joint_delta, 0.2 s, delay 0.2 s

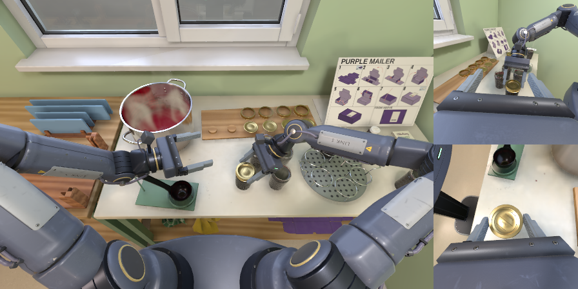R joints 50 58 60 111 138 -50 -72, 394 -106 108, -14 60 -79, 97 23 0, 73. L joints 30 30 22 135 90 51 11, 387 42 253, 36 -92 -15, -93 -36 0, 96. Torso joints 571. Base. Head 0 54. Camera 44 0 755, 58 0 -81, 0 -100 0

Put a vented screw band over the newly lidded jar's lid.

R492501492500491500501516 L500498500502500501500500 E501500
